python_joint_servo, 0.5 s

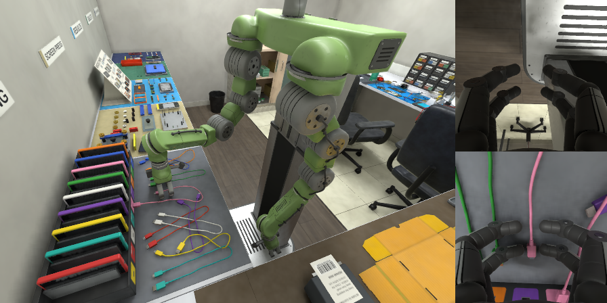R joints -25 -10 56 63 51 -137 -19, 469 -24 822, 4 0 -100, -9 100 0, 20, tips 18 -18 130, 18 18 130, -18 18 131, -18 -18 131. L joints 0 -44 20 60 164 61 -106, 18 198 462, -27 0 -96, 0 -100 0, 30, tips 18 23 147, 18 -23 147, -18 -23 147, -18 23 147. Torso joints 676. Base. Camera 443 578 1495, -29 -72 -63, -94 35 4
right.servo_j([-0.428, -0.173, 0.979, 1.105, 0.893, -2.399, -0.323])
right.gripper.move(0.020)
right.move_thumb(0.018, -0.018, 0.130)
right.move_index(0.018, 0.018, 0.130)
right.move_middle(-0.018, 0.018, 0.131)
right.move_ring(-0.018, -0.018, 0.131)
left.servo_j([-0.004, -0.760, 0.357, 1.041, 2.858, 1.061, -1.850])
left.gripper.move(0.030)
left.move_thumb(0.018, 0.023, 0.147)
left.move_index(0.018, -0.023, 0.147)
left.move_middle(-0.018, -0.023, 0.147)
left.move_ring(-0.018, 0.023, 0.147)
torso.move(0.676)
base.move(0.000, 0.000, 0.000)

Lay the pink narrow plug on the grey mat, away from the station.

right.servo_j([-0.427, -0.173, 0.969, 1.110, 0.883, -2.386, -0.333])
right.gripper.move(0.013)
right.move_thumb(0.018, -0.013, 0.130)
right.move_index(0.018, 0.013, 0.130)
right.move_middle(-0.018, 0.013, 0.131)
right.move_ring(-0.018, -0.013, 0.131)
left.move_thumb(0.018, 0.023, 0.146)
